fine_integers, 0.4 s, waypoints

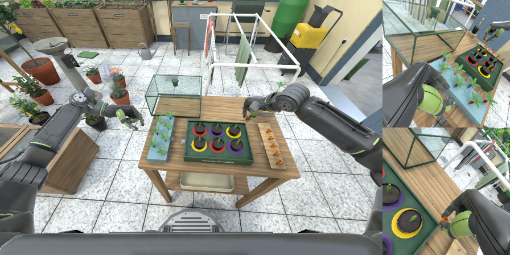R 515 -247 96, 3 1 -100, 96 28 3, 0, tips 15 37 124, 17 57 125, 6 44 64, -10 41 57, -21 41 52. L 474 227 89, -55 -65 -53, -81 57 14, 10, tips 15 -29 124, 16 -64 125, 6 -43 75, -10 -40 66, -21 -39 60. Base. Head 0 52. Camera 98 0 549, 62 0 -78, 0 -100 0
51519,-24702,9633,18793,24998,393,0,1454,3738,12436,1666,5729,12523,640,4396,6370,-956,4087,5708,-2149,4077,5153,47436,22657,8886,10704,-18793,4101,970,1530,-2894,12398,1561,-6387,12489,611,-4339,7459,-979,-4006,6593,-2113,-3864,5996,0,0,0,-12,8995

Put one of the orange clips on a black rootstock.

50339,-15520,11291,18788,25017,405,0,1755,5038,12036,1781,4523,12061,638,4494,6255,-1017,4351,5553,-2118,4087,5114,47435,22679,8879,10699,-18789,4111,1019,1518,-2945,12391,1545,-6430,12491,639,-4363,7471,-1006,-4034,6649,-2134,-3868,5976,7,4,2,3,8981
